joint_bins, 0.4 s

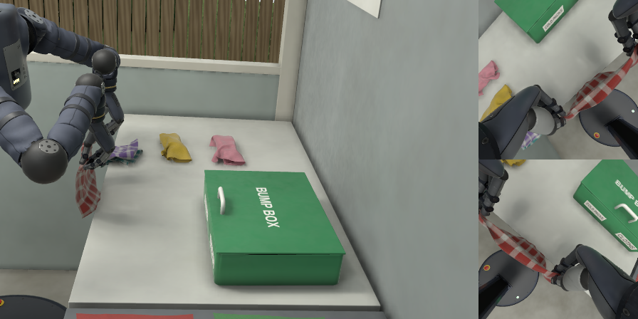R joints 59 35 -71 131 66 -100 77, 320 -73 167, -53 -4 -85, 82 20 -53, 0, tips 14 39 126, 21 53 126, 4 52 126, -13 47 122, -27 49 109. L joints 53 49 -66 139 66 -98 79, 305 134 166, -53 -4 -85, -85 8 52, 0, tips 15 -37 125, 21 -51 126, 3 -49 126, -12 -47 122, -27 -48 109. Torso joints 748. Base. Camera 684 -1540 832, 3 92 -39, 100 0 8

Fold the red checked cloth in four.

114 131 116 119 111 142 119 0 128 128 128 128 128 128 128 128 128 128 128 128 128 128 128 111 129 116 119 108 142 123 0 128 128 128 128 128 128 128 128 128 128 128 128 128 128 128 128 128 128 128
